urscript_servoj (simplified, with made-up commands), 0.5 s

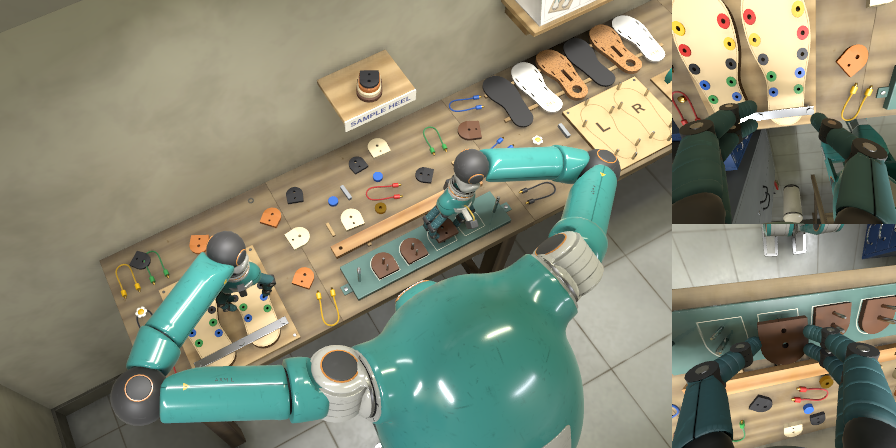R joints 54 64 -31 137 81 -98 -12, 340 -182 71, 0 17 -99, 5 98 17, 46, tips 0 -34 145, 12 29 147, -12 30 147. L joints 95 97 -73 130 -80 82 -45, 374 303 143, 0 0 -100, -18 -98 0, 59, tips 0 39 146, 12 -37 147, -12 -38 147. Torso joints 435. Base. Camera -219 316 1475, 44 -17 -88, -47 -88 -6
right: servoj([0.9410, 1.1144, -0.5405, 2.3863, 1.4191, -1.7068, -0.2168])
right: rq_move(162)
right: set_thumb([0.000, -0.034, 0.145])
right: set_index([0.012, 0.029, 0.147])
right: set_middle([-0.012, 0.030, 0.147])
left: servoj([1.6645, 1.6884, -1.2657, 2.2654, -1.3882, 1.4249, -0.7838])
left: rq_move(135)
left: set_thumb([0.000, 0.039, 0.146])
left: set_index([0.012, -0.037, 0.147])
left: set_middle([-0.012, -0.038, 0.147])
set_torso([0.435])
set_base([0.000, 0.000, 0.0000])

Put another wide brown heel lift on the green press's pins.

right: servoj([0.9067, 1.1082, -0.5692, 2.3794, 1.3651, -1.6783, -0.2362])
right: rq_move(192)
right: set_thumb([0.000, -0.023, 0.143])
right: set_index([0.012, 0.021, 0.145])
right: set_middle([-0.012, 0.021, 0.145])
left: servoj([1.6658, 1.6894, -1.2647, 2.2661, -1.3874, 1.4257, -0.7837])
left: rq_move(136)
left: set_thumb([0.000, 0.038, 0.145])
left: set_middle([-0.012, -0.037, 0.147])
set_base([0.000, 0.000, -0.0001])
